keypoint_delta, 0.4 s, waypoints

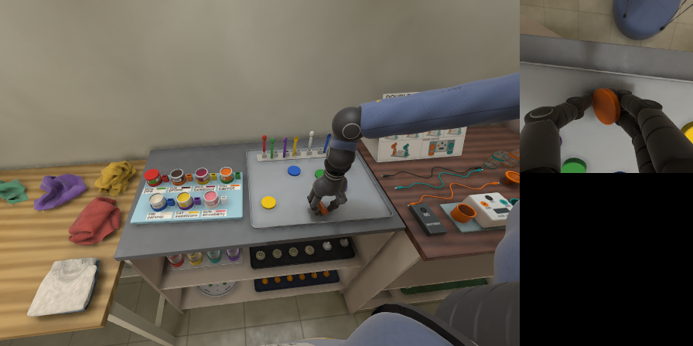R 226 694 482, -1 100 0, -99 -1 -14, 17, tips 0 -35 176, 15 5 177, -15 5 177. Base. Head -15 46. Camera 720, 0 72 69, 100 0 0

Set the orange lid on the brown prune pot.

R500504499495501499504501501t500503500i500498500m500499500 B500500500
